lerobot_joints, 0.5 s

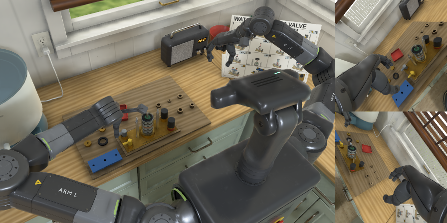R joints 91 67 -64 106 -88 79 -172, 457 -291 302, 0 -1 -100, 85 52 0, 52, tips 15 13 124, 24 80 125, 6 81 125, -10 40 66, -22 39 60. L joints 115 50 -115 123 -113 56 -116, 440 148 185, 0 0 -100, -95 32 0, 64, tips 15 -7 124, 24 -87 125, 7 -86 125, -10 -40 66, -22 -40 59. Torso joints 358. Base. Camera -178 337 994, 55 -36 -75, -50 -87 5
{"right_j1.pos": 90.5, "right_j2.pos": 67.4, "right_j3.pos": -64.2, "right_j4.pos": 106.2, "right_j5.pos": -88.3, "right_j6.pos": 78.5, "right_j7.pos": -172.0, "right_grip.pos": 54, "right_thumb_x.pos": 15.2, "right_thumb_y.pos": 13.3, "right_thumb_z.pos": 124.2, "right_index_x.pos": 23.6, "right_index_y.pos": 80.5, "right_index_z.pos": 125.5, "right_middle_x.pos": 6.0, "right_middle_y.pos": 80.7, "right_middle_z.pos": 125.0, "right_ring_x.pos": -10.1, "right_ring_y.pos": 40.0, "right_ring_z.pos": 65.9, "right_little_x.pos": -21.6, "right_little_y.pos": 38.9, "right_little_z.pos": 59.6, "left_j1.pos": 114.8, "left_j2.pos": 50.4, "left_j3.pos": -114.8, "left_j4.pos": 123.2, "left_j5.pos": -113.4, "left_j6.pos": 56.1, "left_j7.pos": -116.3, "left_grip.pos": 67, "left_thumb_x.pos": 14.7, "left_thumb_y.pos": -7.2, "left_thumb_z.pos": 124.3, "left_index_x.pos": 23.8, "left_index_y.pos": -86.6, "left_index_z.pos": 125.5, "left_middle_x.pos": 6.5, "left_middle_y.pos": -86.5, "left_middle_z.pos": 125.2, "left_ring_x.pos": -9.5, "left_ring_y.pos": -40.4, "left_ring_z.pos": 65.8, "left_little_x.pos": -21.7, "left_little_y.pos": -39.6, "left_little_z.pos": 59.3, "t1.pos": 358.2, "forward.pos": 0.0, "left.pos": 0.0, "turn_left.pos": 0.0}

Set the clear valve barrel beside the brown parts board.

{"right_j1.pos": 90.6, "right_j2.pos": 67.4, "right_j3.pos": -64.1, "right_j4.pos": 106.2, "right_j5.pos": -88.2, "right_j6.pos": 78.6, "right_j7.pos": -172.0, "right_grip.pos": 54, "right_thumb_x.pos": 15.3, "right_thumb_y.pos": 13.7, "right_thumb_z.pos": 124.2, "right_index_x.pos": 23.7, "right_index_y.pos": 80.0, "right_index_z.pos": 125.6, "right_middle_x.pos": 6.0, "right_middle_y.pos": 80.3, "right_middle_z.pos": 125.2, "right_ring_x.pos": -10.1, "right_ring_y.pos": 40.1, "right_ring_z.pos": 65.8, "right_little_x.pos": -21.4, "right_little_y.pos": 38.9, "right_little_z.pos": 59.7, "left_j1.pos": 111.0, "left_j2.pos": 32.2, "left_j3.pos": -111.2, "left_j4.pos": 111.0, "left_j5.pos": -108.3, "left_j6.pos": 50.2, "left_j7.pos": -122.8, "left_grip.pos": 67, "left_thumb_x.pos": 14.7, "left_thumb_y.pos": -7.1, "left_thumb_z.pos": 124.3, "left_index_x.pos": 23.8, "left_index_y.pos": -86.1, "left_index_z.pos": 125.4, "left_middle_x.pos": 6.5, "left_middle_y.pos": -86.6, "left_middle_z.pos": 125.2, "left_ring_x.pos": -9.5, "left_ring_y.pos": -40.4, "left_ring_z.pos": 65.8, "left_little_x.pos": -20.8, "left_little_y.pos": -38.8, "left_little_z.pos": 59.8, "t1.pos": 357.8, "forward.pos": 0.0, "left.pos": 0.0, "turn_left.pos": 0.0}
